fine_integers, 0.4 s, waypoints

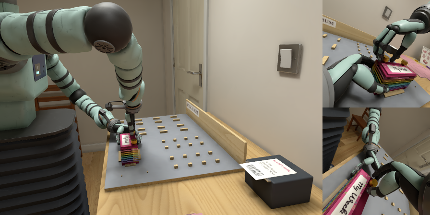R 378 -85 92, 0 0 -100, 16 99 0, 30, tips 13 18 105, 20 60 106, 5 61 105. L 363 -72 45, -11 -93 -34, -99 11 1, 58, tips 13 -4 104, 18 -74 105, 3 -74 105. Base. Camera 271 -861 392, 27 92 -27, 96 -29 -4
37785,-8456,9227,2499,31309,-65,3000,1278,1806,10463,2000,6048,10554,525,6085,10515,36280,-7243,4494,13651,-15216,9490,5771,1282,-393,10419,1793,-7416,10532,345,-7432,10517,0,0,0

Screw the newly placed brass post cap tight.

37996,-8460,9288,-5492,30915,-35,2960,1272,1779,10471,1993,5970,10552,525,6077,10515,36254,-7271,4500,13650,-15221,9486,5712,1293,-484,10421,1788,-7395,10532,344,-7411,10515,0,16,0
